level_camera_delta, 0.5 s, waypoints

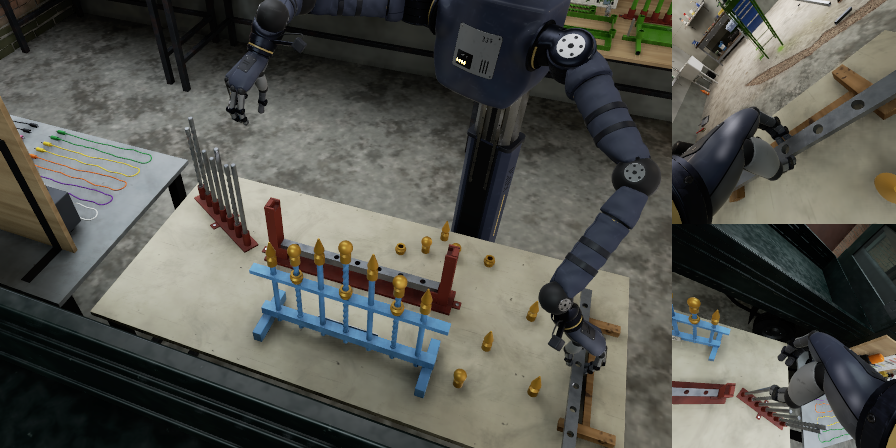R -207 760 1119, 0 100 0, -68 0 -73, 40, tips 15 20 125, 24 74 126, 6 74 125, -10 40 66, -21 39 59. L 569 1212 716, 0 100 0, -93 0 37, 20, tips 15 -29 124, 24 -64 125, 7 -64 126, -10 -40 59, -21 -40 53. Base. Camera 1252, -1 71 70, 100 1 0

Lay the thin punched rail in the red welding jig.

R500499501500500500501t500500500i500501500m500500500r500500501l500500500 L491389516501510500485t503473490i498513496m498514494r499498497l500498497 B500500501
